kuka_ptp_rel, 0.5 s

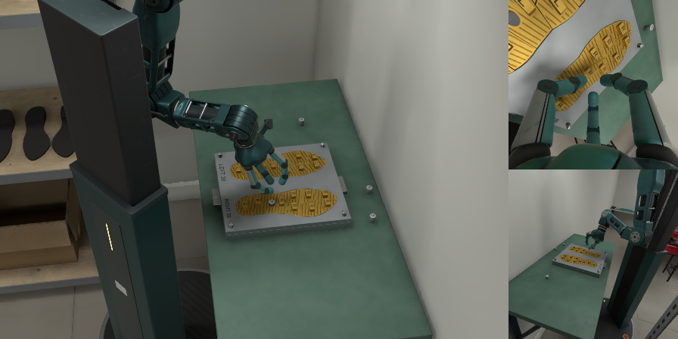R joints 79 -19 124 27 -112 31, 189 -215 102, 22 -43 -88, -35 -87 34, 25, tips 0 -20 152, 18 11 152, -18 10 152. Torso joints 844. Base. Camera -733 -1008 1339, 52 49 -70, 68 -73 0

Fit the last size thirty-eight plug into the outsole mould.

PTP_REL {A1 -19.91, A2 2.01, A3 0.02, A4 -31.73, A5 0.77, A6 -34.14}
GRIP(24.8)
